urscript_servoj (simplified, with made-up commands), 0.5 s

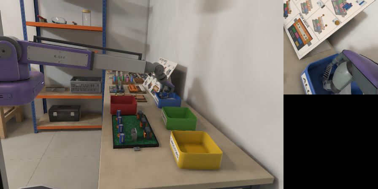R joints -9 83 281 10 -47 -15, 897 174 47, 0 0 -100, 94 35 0, 22, tips 15 17 122, 16 76 123, 7 32 70, -7 29 65, -17 31 56. Torso joints 687. Base. Camera 372 -958 417, 28 92 -28, 96 -28 6
servoj([-0.1587, 1.4540, 0.281, 0.1667, -0.8217, -0.2681])
rq_move(195)
set_thumb([0.015, 0.017, 0.122])
set_index([0.016, 0.076, 0.123])
set_middle([0.007, 0.032, 0.070])
set_ring([-0.007, 0.029, 0.065])
set_little([-0.017, 0.031, 0.056])
set_torso([0.687])
set_base([0.000, 0.000, 0.0000])

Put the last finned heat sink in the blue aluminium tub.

servoj([-0.0632, 1.5305, 0.233, 0.3285, -0.9563, -0.5647])
rq_move(163)
set_thumb([0.015, 0.012, 0.122])
set_index([0.014, 0.083, 0.123])
set_middle([0.007, 0.036, 0.085])
set_ring([-0.008, 0.031, 0.074])
set_little([-0.018, 0.030, 0.067])
